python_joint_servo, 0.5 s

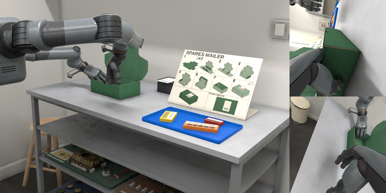R joints 75 81 -82 97 -68 56 137, 531 -216 941, -4 -23 -97, 40 89 -23, 63, tips 16 7 124, 27 86 125, 6 86 124, -16 86 121. L joints 53 31 -39 54 106 -49 -111, 757 105 831, 62 -25 -74, 16 97 -19, 5, tips 14 -36 122, 24 -57 124, 6 -58 124, -14 -59 121. Torso joints 621. Base. Camera -569 -1278 1307, 75 60 -28, 63 -78 2
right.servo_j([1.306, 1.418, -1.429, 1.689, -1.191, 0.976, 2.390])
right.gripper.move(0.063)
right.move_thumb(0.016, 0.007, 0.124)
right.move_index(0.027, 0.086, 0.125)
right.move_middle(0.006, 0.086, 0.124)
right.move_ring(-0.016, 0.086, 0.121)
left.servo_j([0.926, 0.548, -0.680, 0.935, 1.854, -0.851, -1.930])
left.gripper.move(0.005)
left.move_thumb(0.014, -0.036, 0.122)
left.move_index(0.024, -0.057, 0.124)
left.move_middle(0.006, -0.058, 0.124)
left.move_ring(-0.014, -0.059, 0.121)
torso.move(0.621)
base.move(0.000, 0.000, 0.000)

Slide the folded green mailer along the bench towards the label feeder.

right.servo_j([1.306, 1.417, -1.429, 1.687, -1.191, 0.977, 2.390])
right.move_thumb(0.017, 0.007, 0.124)
right.move_index(0.027, 0.086, 0.124)
right.move_ring(-0.016, 0.087, 0.121)
left.servo_j([0.921, 0.547, -0.673, 0.933, 1.858, -0.848, -1.945])
left.gripper.move(0.014)
left.move_thumb(0.015, -0.029, 0.122)
left.move_index(0.025, -0.064, 0.124)
left.move_middle(0.006, -0.065, 0.124)
left.move_ring(-0.014, -0.067, 0.122)
